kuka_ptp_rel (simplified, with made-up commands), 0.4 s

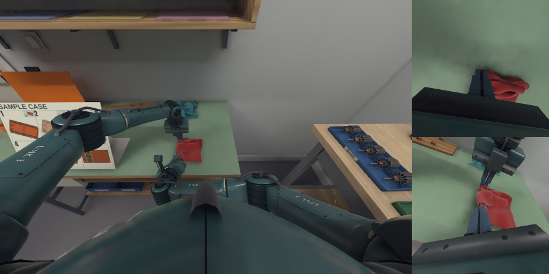R joints 42 -10 -96 71 -22 -84 65, 460 137 45, 91 0 -42, 23 -83 50, 2. L joints 74 17 -100 54 81 -64 41, 598 138 29, 13 0 -99, 0 -100 0, 4. Torso joints 471. Base. Head 0 48. Camera 108 0 577, 67 0 -74, 0 -100 0

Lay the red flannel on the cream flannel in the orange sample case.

R: GRIP(0.0)
L: PTP_REL {A1 -0.61, A2 -0.99, A3 -0.31, A4 -1.56, A5 -0.82, A6 0.35, A7 0.26}
L: GRIP(12.8)
